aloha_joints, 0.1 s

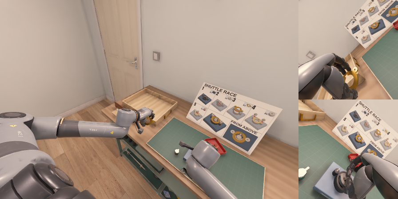R joints 30 26 -58 108 1 -92 79, 530 -27 863, 4 -1 -100, 98 -21 4, 0, tips 16 37 107, 24 53 109, 6 45 64, -14 43 56. L joints 9 86 -40 123 4 -33 73, 557 304 927, 34 6 -94, -92 21 -32, 51, tips 17 -12 124, 27 -80 125, 6 -80 125, -14 -43 57. Torso joints 668. Camera 126 44 1440, 71 41 -57, 50 -87 0
[0.156, 1.499, -0.704, 2.139, 0.066, -0.575, 1.281, 0.54, 0.017, -0.012, 0.124, 0.027, -0.080, 0.125, 0.006, -0.080, 0.125, -0.014, -0.043, 0.057, 0.528, 0.452, -1.015, 1.891, 0.015, -1.602, 1.375, 0.00, 0.016, 0.037, 0.107, 0.024, 0.053, 0.109, 0.006, 0.045, 0.064, -0.014, 0.043, 0.056, 0.668]

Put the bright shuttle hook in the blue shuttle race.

[0.155, 1.500, -0.703, 2.140, 0.065, -0.575, 1.282, 0.38, 0.017, -0.024, 0.123, 0.026, -0.075, 0.125, 0.006, -0.074, 0.123, -0.013, -0.043, 0.057, 0.527, 0.452, -1.017, 1.888, 0.012, -1.597, 1.375, 0.00, 0.017, 0.041, 0.106, 0.025, 0.049, 0.107, 0.006, 0.045, 0.064, -0.013, 0.043, 0.056, 0.668]
